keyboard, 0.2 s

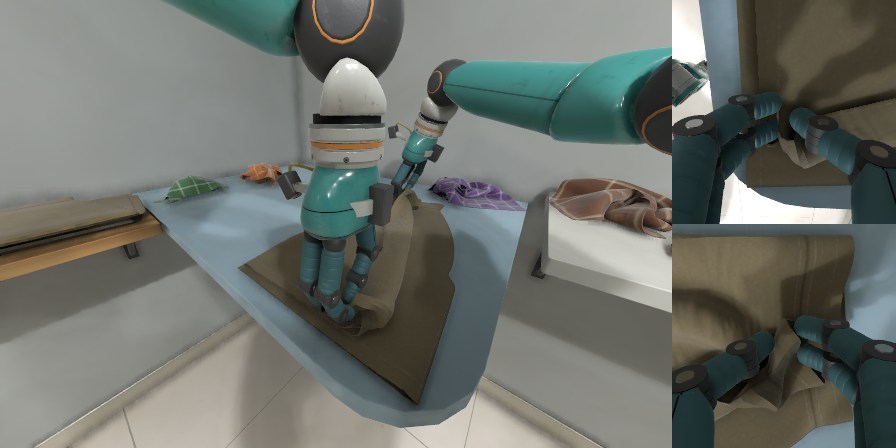R 161 158 548, -17 92 37, 65 -18 74, 15, tips 0 -16 145, 12 16 147, -12 17 146. L 10 179 191, 1 100 0, 64 0 77, 6, tips 0 13 145, 12 -10 147, -12 -10 147. Base. Head 0 25. Camera 168, 0 42 91, 100 0 0

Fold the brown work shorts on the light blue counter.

R> x8 thumb 0 3 0 index 0 -3 0 middle 0 -2 0 L> x6 thumb 0 -2 0 index 0 3 0 middle 0 3 0
